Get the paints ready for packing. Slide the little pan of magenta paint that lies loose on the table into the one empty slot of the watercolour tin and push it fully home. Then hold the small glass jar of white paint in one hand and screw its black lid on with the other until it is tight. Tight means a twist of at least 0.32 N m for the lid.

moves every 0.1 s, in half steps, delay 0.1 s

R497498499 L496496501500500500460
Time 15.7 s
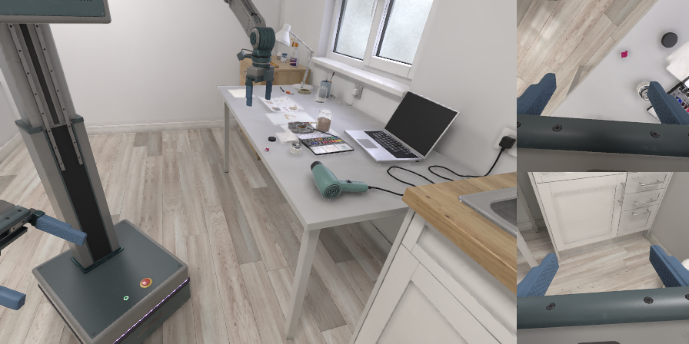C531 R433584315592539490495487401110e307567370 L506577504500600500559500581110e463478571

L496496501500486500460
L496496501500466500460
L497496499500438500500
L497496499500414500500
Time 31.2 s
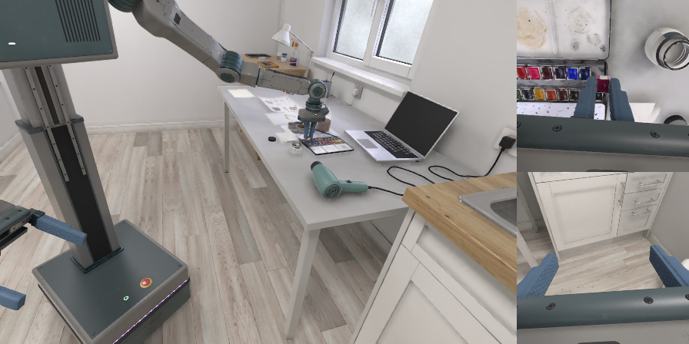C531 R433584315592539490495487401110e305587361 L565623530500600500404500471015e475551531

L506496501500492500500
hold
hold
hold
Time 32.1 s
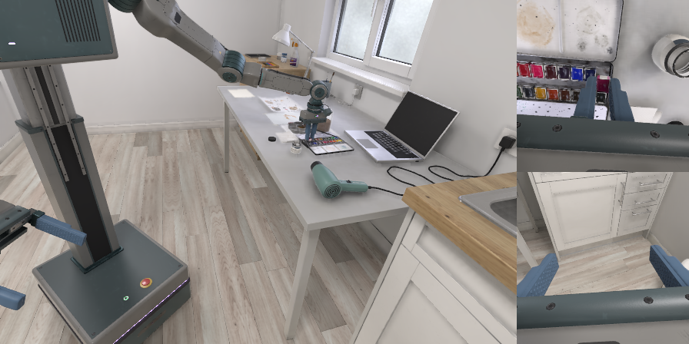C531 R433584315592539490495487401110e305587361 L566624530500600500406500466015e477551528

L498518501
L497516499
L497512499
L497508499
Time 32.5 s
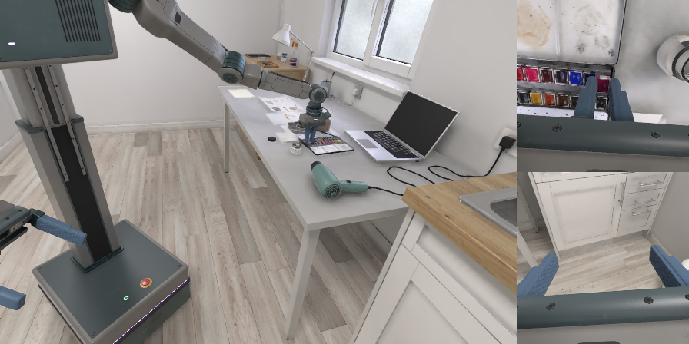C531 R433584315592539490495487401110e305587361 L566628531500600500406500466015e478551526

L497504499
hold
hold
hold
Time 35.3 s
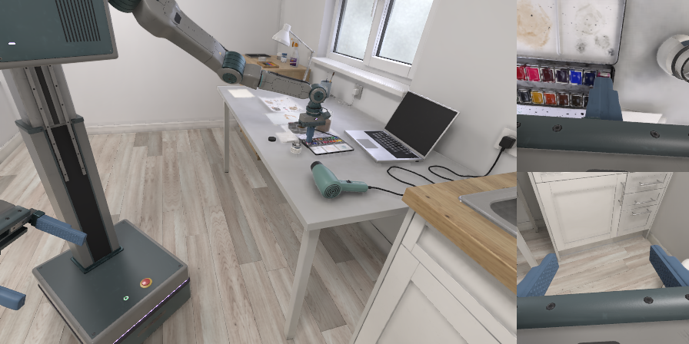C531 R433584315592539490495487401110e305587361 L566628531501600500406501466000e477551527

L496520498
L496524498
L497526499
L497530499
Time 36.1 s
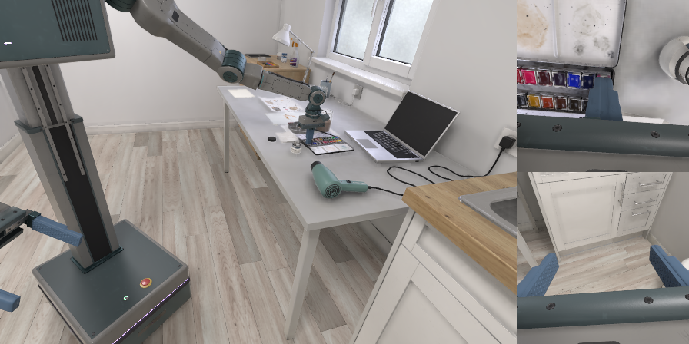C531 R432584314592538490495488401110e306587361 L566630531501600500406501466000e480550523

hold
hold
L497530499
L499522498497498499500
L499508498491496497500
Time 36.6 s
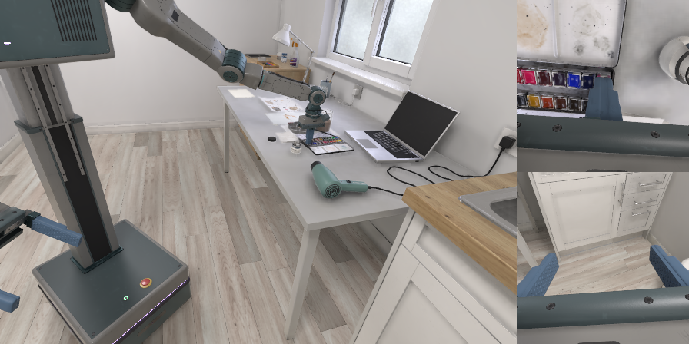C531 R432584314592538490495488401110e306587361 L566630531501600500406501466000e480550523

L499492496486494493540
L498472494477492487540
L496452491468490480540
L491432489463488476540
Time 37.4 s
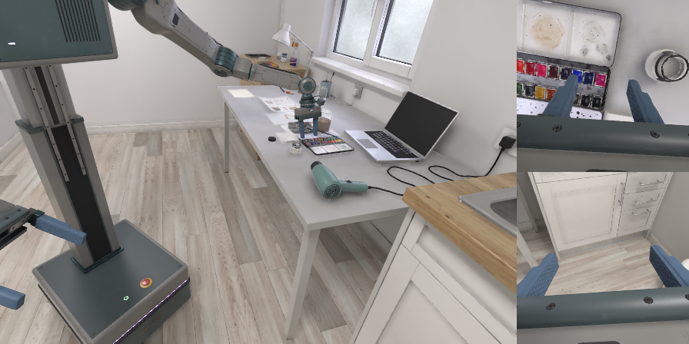C531 R433584315592539490495487401110e305587360 L564619529518595476410506457058e466548547

L442458474452488479500
L431466471452488479500
L427470474454488480500
L431476476456488484500
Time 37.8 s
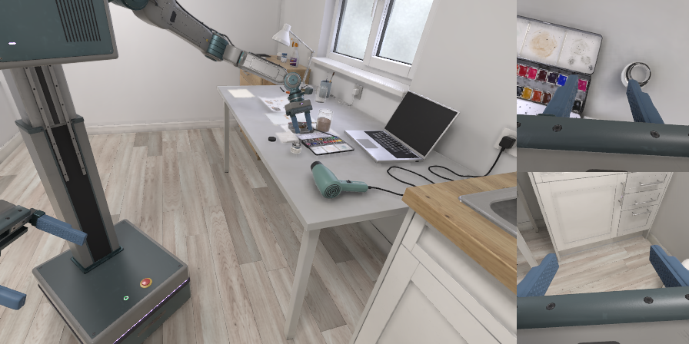C531 R433584315592539490495487401110e306587360 L557613525532583455414506450058e455536566

L442482481462490486500
L455488486472492490500
L468492492480494492500
L481494496487496494500
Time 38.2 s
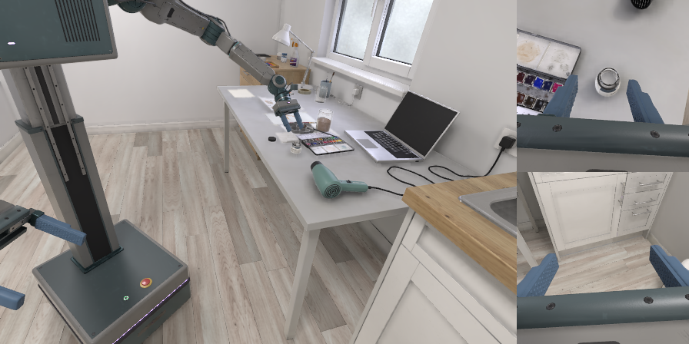C531 R433584315592539490495487401110e306587360 L547610521541569440417502444058e451523574

hold
hold
hold
hold
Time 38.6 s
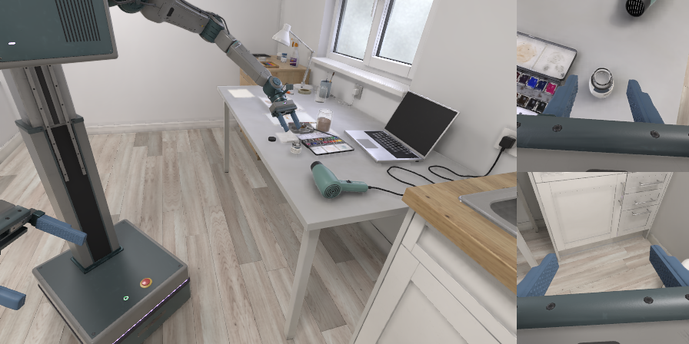C531 R433584315592539490495487401110e306587360 L545609521544564437418500443058e450521575

hold
L501502494
L507512488
L510526479
L516536473
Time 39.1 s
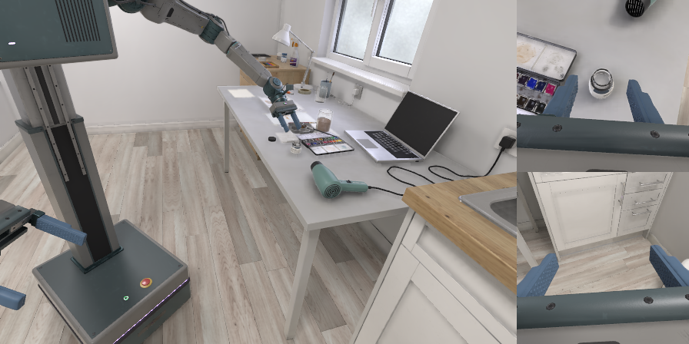C531 R433584315592539490495487401110e306587360 L545610520544564437418500443058e450523575

L516540470501500502500
L516536473
L513530477
L511524481500500500500
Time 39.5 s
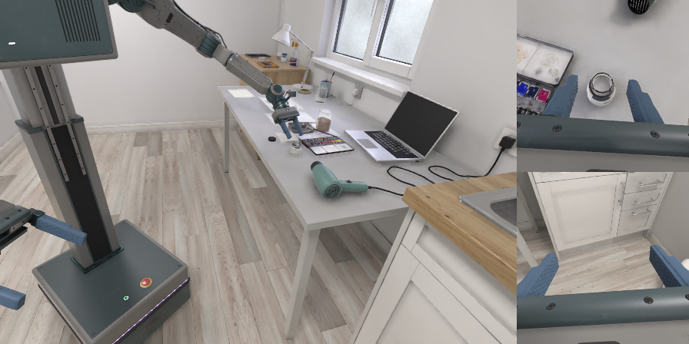C531 R433584315592539490495487401110e306587360 L548616516543564437418500443058e447537570

L506518484
L504512488
hold
hold
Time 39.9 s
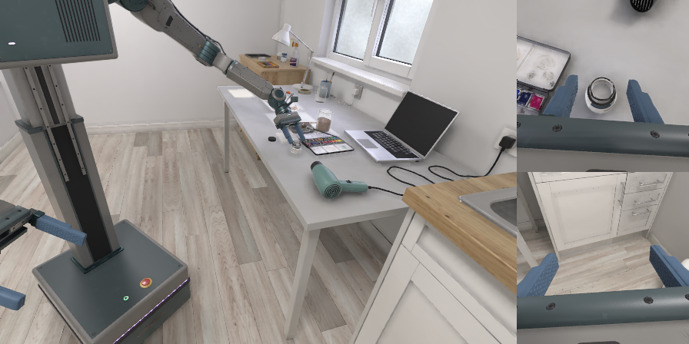C531 R433584315592539490495487401110e306587360 L550620513543564437418500443058e447544565

hold
hold
L498496501500500500460
L498496501500500500460
L497496499500500500460
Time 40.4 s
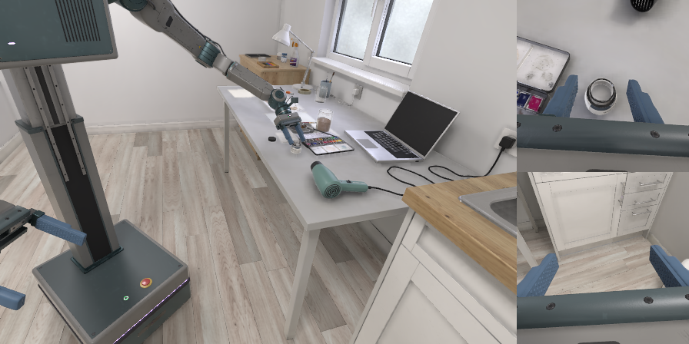C531 R433584315592539490495487401110e306587360 L550621513543564437418500443058e447545565

L497496499500500500460
L497498499500500500470
hold
L497494499
L497490499
L496480493
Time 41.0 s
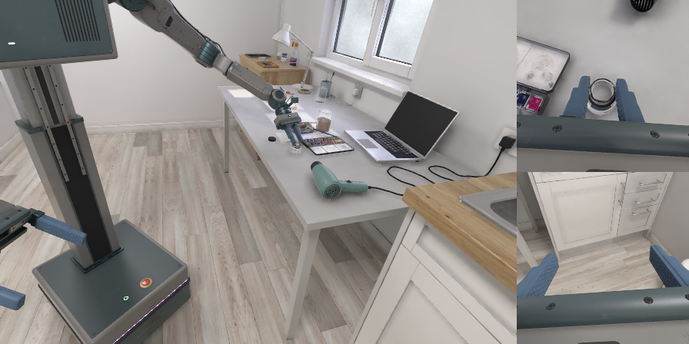C531 R433584315592539490495487401110e306587360 L550621513543565437418499443030e447545565

L495470484
L491458468
L488450453
L485446433
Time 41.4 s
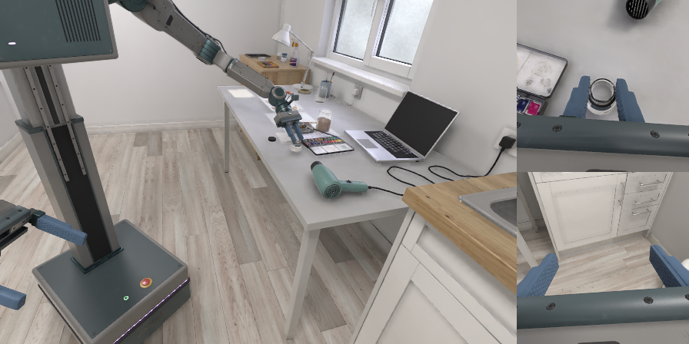C531 R433584315592539490495487401110e306587360 L550617510543565437418499443030e447542567

L482446414
L480452396499502498500
L476460384
L475468375
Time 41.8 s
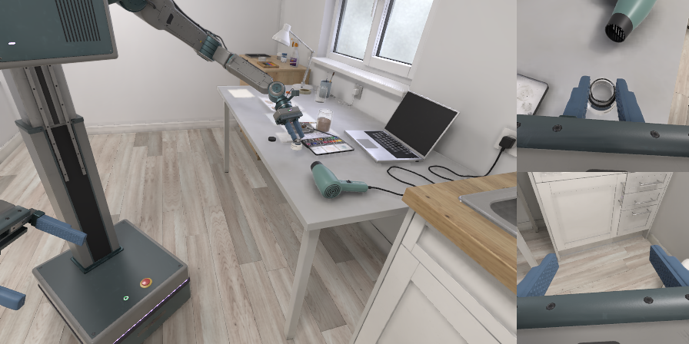C531 R433584315592539490495487401110e306587360 L548609496543565437418500443030e448539568

L474472369
L473476364
L473478364
R502498503502498499460 L473478364
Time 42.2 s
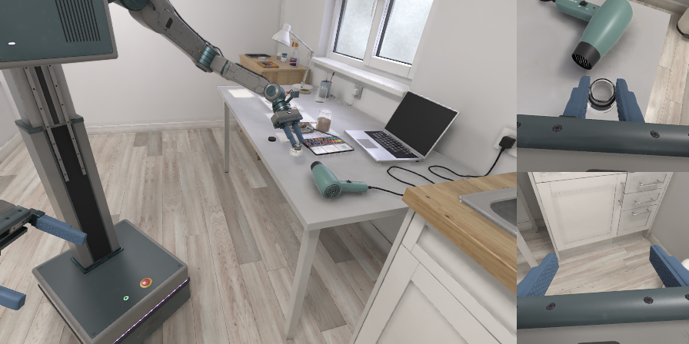C531 R433584315592539490495487401110e306587361 L544606476543564436417500444030e447549562

R513500508501496497460 L473478364
R534504519502492496460 L473478364
R559510531504488492500 L473478364
R585512545507482488471 L473480364
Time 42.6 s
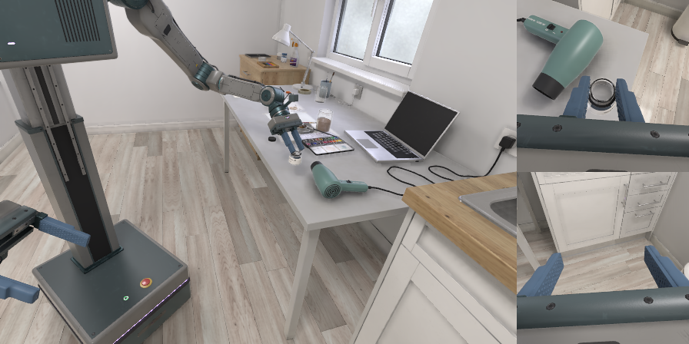C531 R436585317592538493497488401087e308588362 L540603454543564437417500444030e446565547

R606516555508478487500 L474478366
R618518563509474485500 L472478367
R625518566509474485500 L474476369
R626518568509474485500 L472476370
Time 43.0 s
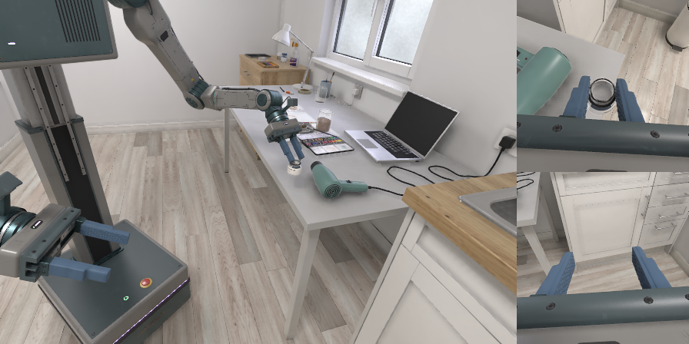C531 R453588325595531505508492401068e325593370 L536600432543564437417500444030e444579526

R626516568509472485500 L472474370500502500500
R627516570509472485500 L472474370
R627516570511472483500 L474474369
R626516568511474483500 L475474371
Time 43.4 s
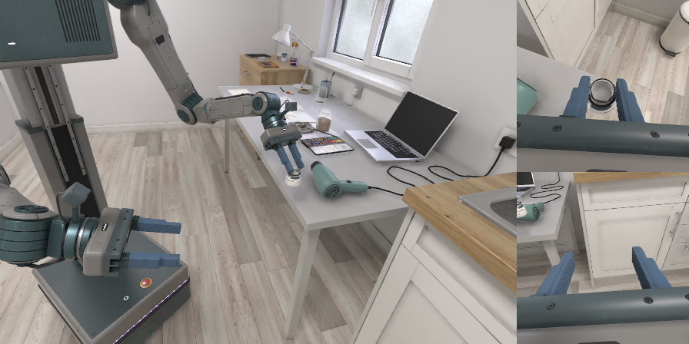C531 R474591336595522521522496403068e347593377 L533597411543564436417500444030e441587503

R624514569511474483500 L475474371
R622514568509474485500 L473472372
R621512567507474486500 L472474370
R613510562507478488500 L471474373
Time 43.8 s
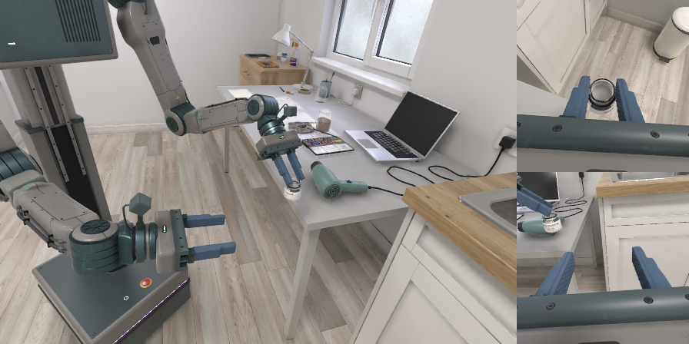C531 R494594347593512536536499407068e366588379 L529593391542564436417500444030e438588479

R601508556506482491500 L474474376
R581506547506486494500 L476476387
R558502534 L477478400
R537500524501496497500 L480482422
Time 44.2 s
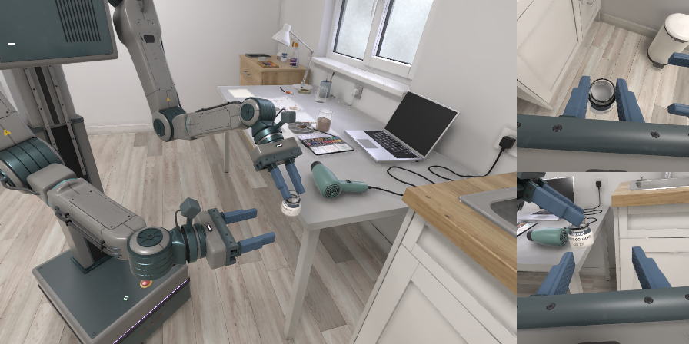C531 R510596356589506546546500411068e382580376 L526590371542564436417500444030e434585459

R524498515 L486484442
R523498516 L490488463
R529496519
R538500521
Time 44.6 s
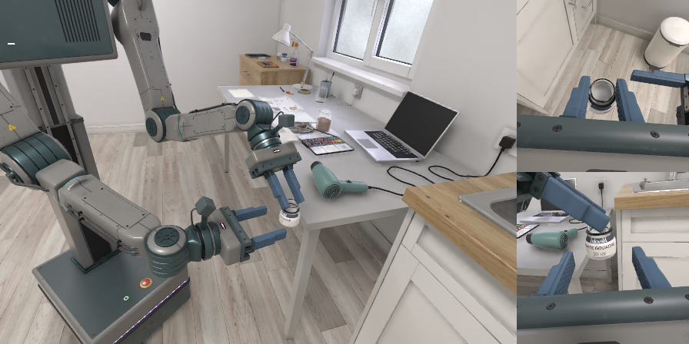C531 R515596359588505546547500411068e388576376 L524588361542564436417500444030e432582449

R544500524
R544500524
R537498524
R528496517
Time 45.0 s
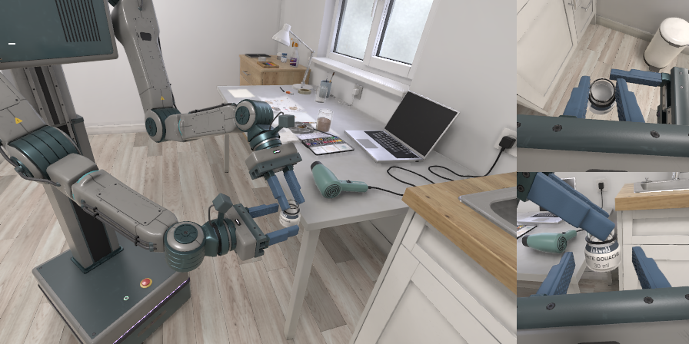C531 R522597362588505547547500412068e393572375 L524588361542564436417500444030e432582448

R517496511
R509498506
hold
R501496502
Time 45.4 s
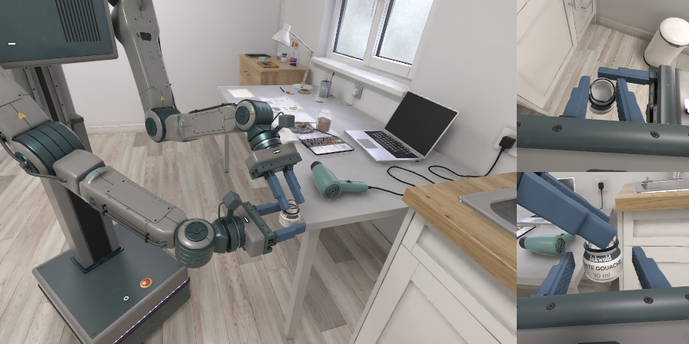C531 R526597364588505546546500411068e397569375 L524588361542564436417500444030e432582448

hold
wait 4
R497494502
R494492502
hold
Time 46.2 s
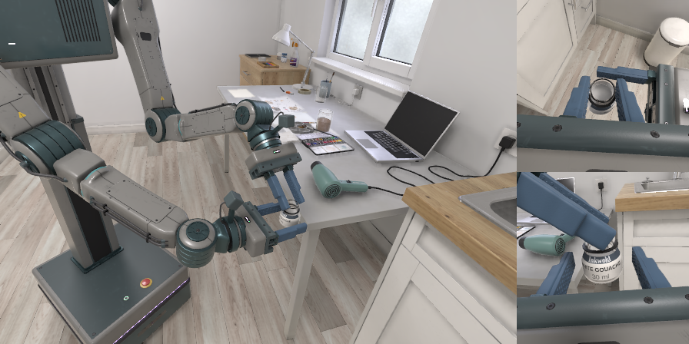C531 R526597364588505546546500411068e398568375 L524588361542564436417500444030e432582448

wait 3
R497496502500500500460
R497496502500500500460
R497496502500500500460
hold
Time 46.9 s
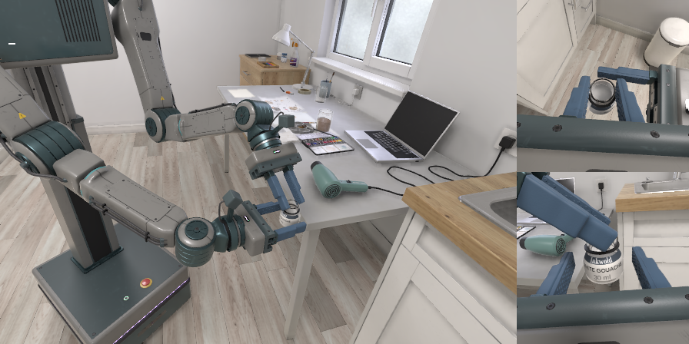C531 R525596364588505546546500411068e397569375 L524588361542564436417500444030e432582448

hold
R498496501500500500460
R498496501500500500490
R498496501500500500490
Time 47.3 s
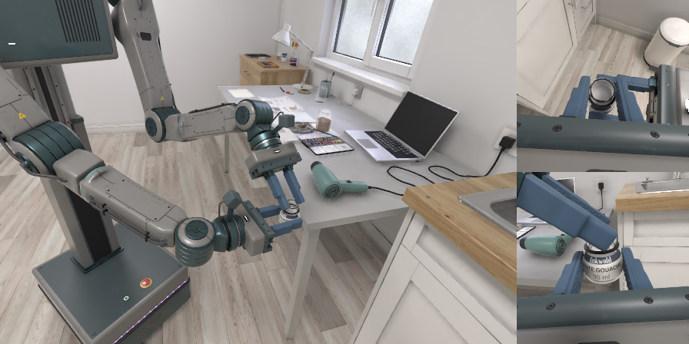C531 R526596364588505546546500411043e397569375 L524588361542564436417500444030e432582448

R498496501500500500490
hold
hold
hold
hold
L496498501500500500518
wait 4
L498496501
L499494503
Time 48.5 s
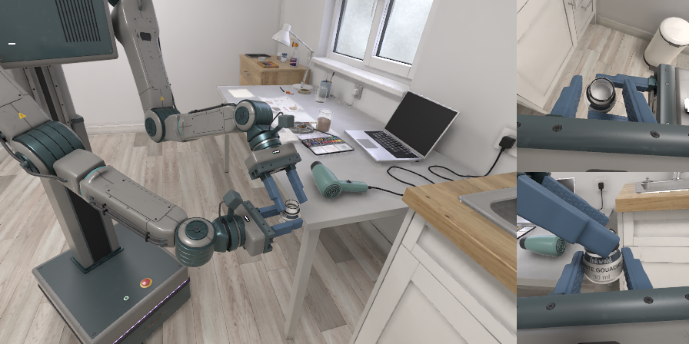C531 R526596364588505546546500411043e397569375 L524588361542564436417500444048e432582448

L496490505
L493484512
L490474521
L490468535
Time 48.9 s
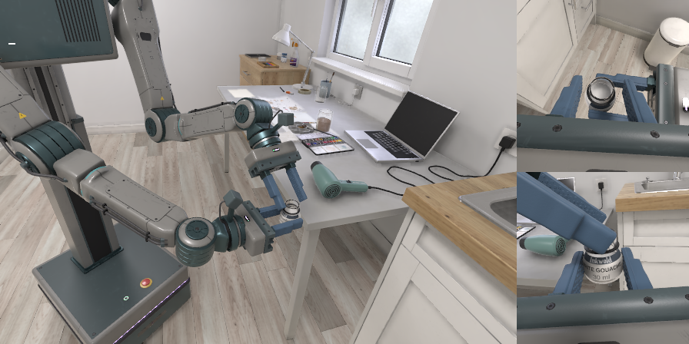C531 R526596364588505546546500411043e397569375 L524587362542564436417500444048e432582448

L493468555
L500474577
L507486598503500501500
R497496502 L512500617507500503500
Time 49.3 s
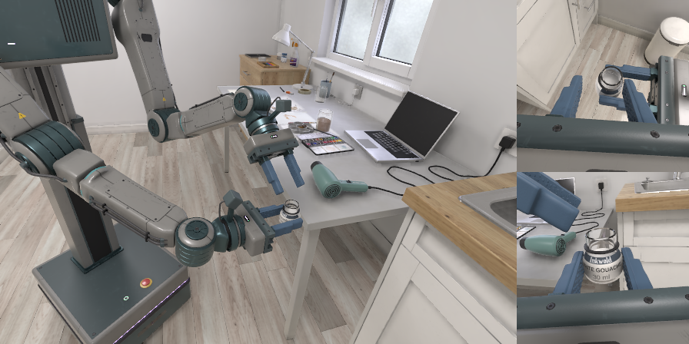C531 R526596364588505546546500411043e397569375 L523583371543564436417500444048e432584453

L514510630510500508500
L511516637513500508506
L505520643517500511500
L502522645518502510500
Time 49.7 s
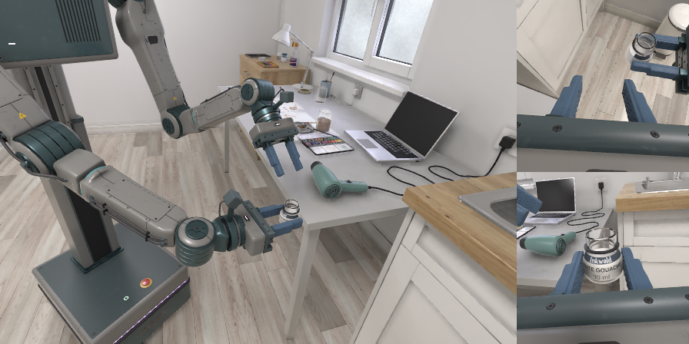C531 R526596364588505546546500411043e397569375 L525585391540569440417500444048e437587470

L500522646520504508500
L499522647520506508500
L499522647522508507500
L499522647522508507500
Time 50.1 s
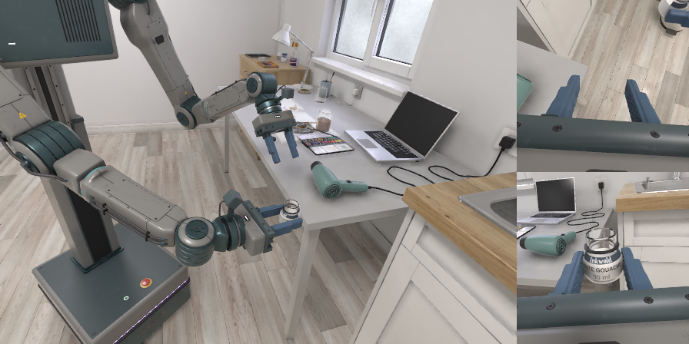C531 R526596365588505546546500411043e397569375 L525589415535577447416501446054e443587493

L499522647523508506500
L499522647522508507500
L499522647523508509500
L499522647521506510500
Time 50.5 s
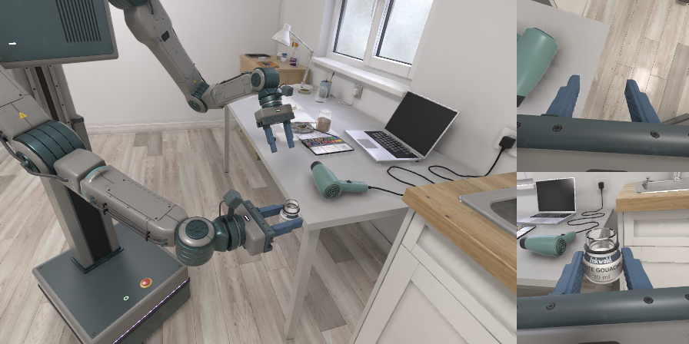C531 R526596365588505546546500411043e397569375 L525593438530584455413504450054e447580519

L497524645521506510500
L497526645519504511500
L497528645519500511500
L499530647518498512500
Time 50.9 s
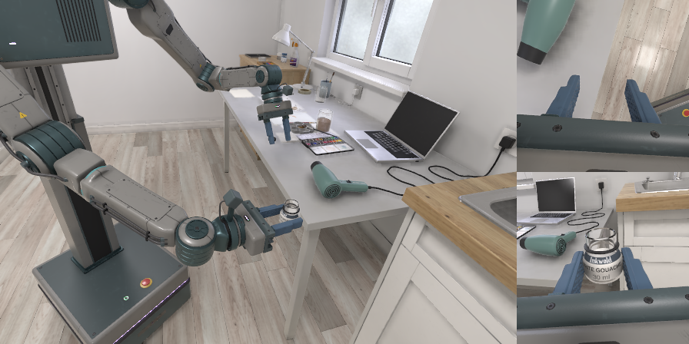C531 R526596365588505546546500411043e397569375 L525597462524590464412504453054e450565543

L497532645518494512500
L497532645519492514500
L497534645517490515500
L497534645517488515500
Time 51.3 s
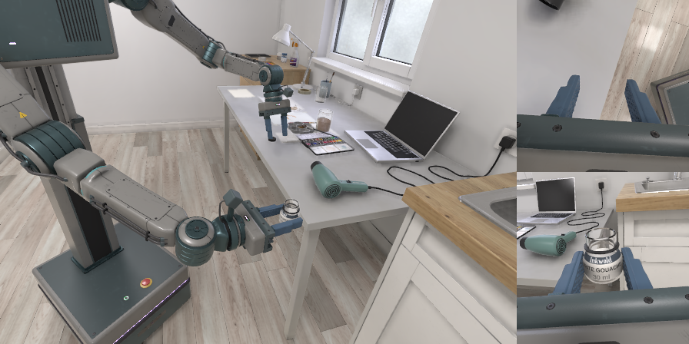C531 R526596365588505546546500411043e397569375 L525603485518595474413503451054e451545562

L497534645517484515500
L499532644517482515500
L497532645517482515500
L499532644517482515500
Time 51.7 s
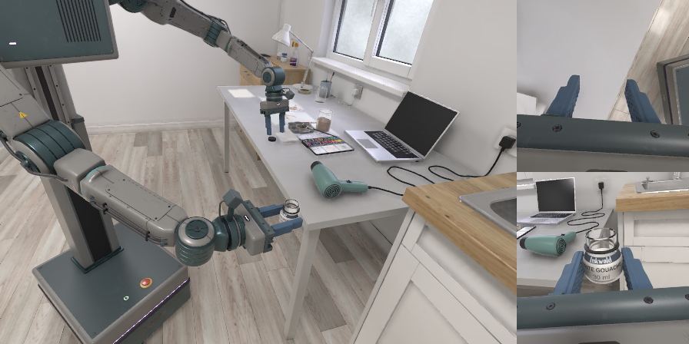C531 R526596365588505546546500411043e397569375 L525609508511598483417500444054e454525572

L497536641519484514500
L497538634518486512500
L496540618517490511500
L496538596515494509500
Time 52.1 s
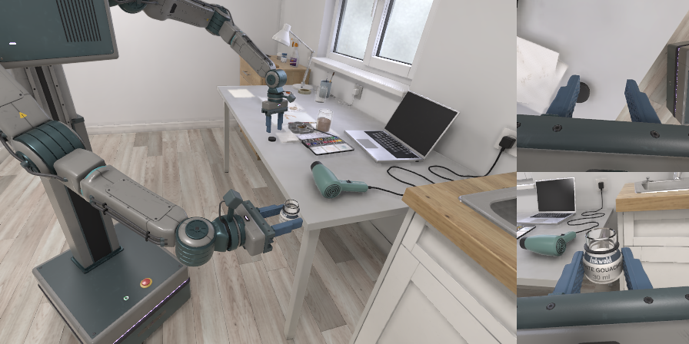C531 R526596364588505546546500411043e397569375 L525616530504600493423499437054e456513574

L495532568512496507500
L495524544508498504500
L497512524
L497504509503500501500
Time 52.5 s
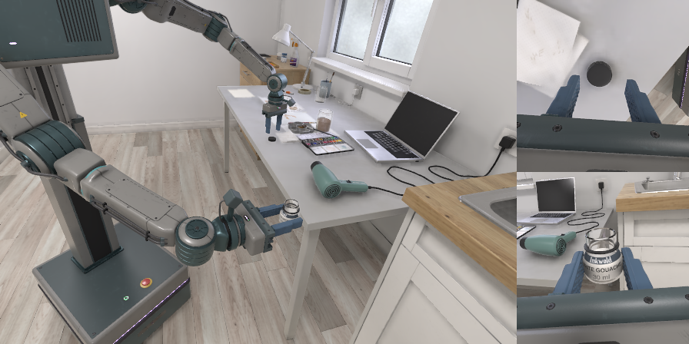C531 R526596365588505546546500411043e397569375 L525622541500600499424500435054e453519574

hold
L496496501
hold
hold
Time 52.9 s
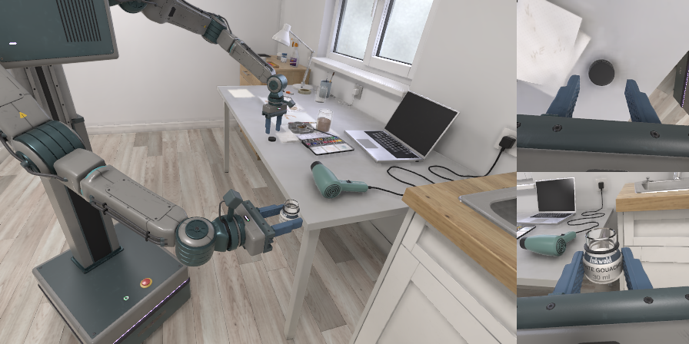C531 R526596365588505546546500411043e397569375 L525622542500600500424500435054e453521574

L497502502
L497510502
L497524502
L499536503
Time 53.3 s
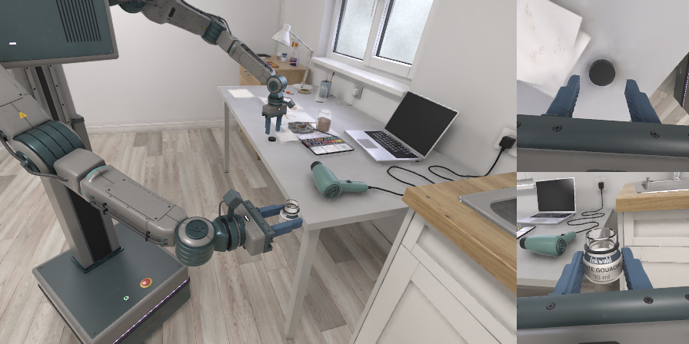C531 R526596365588505546546500411043e397569375 L525623542500600500424500435054e452522574

L498540501
L498538501
L497528499
L497518499
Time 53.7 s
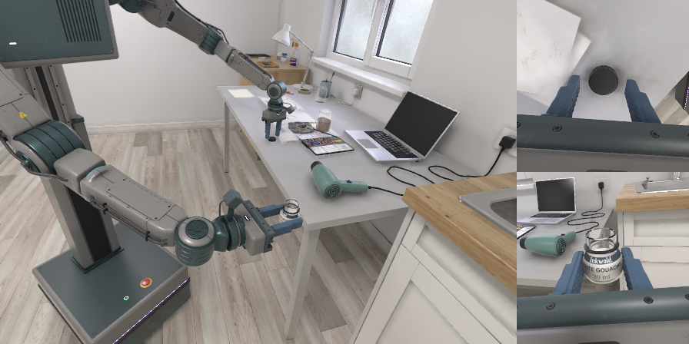C531 R526596365588505546546500411043e397569375 L525630542500600500424500435054e449532571

L497508499
hold
hold
hold
